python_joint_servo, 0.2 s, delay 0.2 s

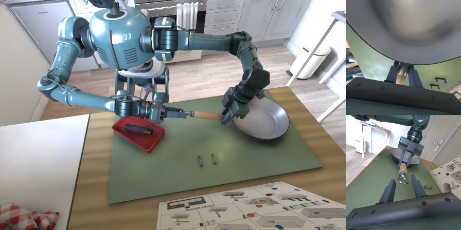R joints 83 -6 -92 77 -45 21 -89, 373 316 922, -17 95 -27, 78 30 54, 42. L joints 121 97 -110 100 104 -96 106, 343 482 872, 5 -28 -96, 99 17 1, 26. Torso joints 257. Base. Camera 758 354 1415, -60 -11 -79, -13 99 -4
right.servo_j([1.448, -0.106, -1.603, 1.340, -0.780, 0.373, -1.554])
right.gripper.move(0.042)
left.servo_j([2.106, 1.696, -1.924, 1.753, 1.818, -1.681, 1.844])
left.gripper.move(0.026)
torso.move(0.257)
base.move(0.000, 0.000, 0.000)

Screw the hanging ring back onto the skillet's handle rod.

right.servo_j([1.381, -0.104, -1.521, 1.344, -0.975, 0.424, -2.059])
right.gripper.move(0.002)
left.servo_j([2.108, 1.695, -1.922, 1.752, 1.819, -1.684, 1.846])
left.gripper.move(0.000)
torso.move(0.256)
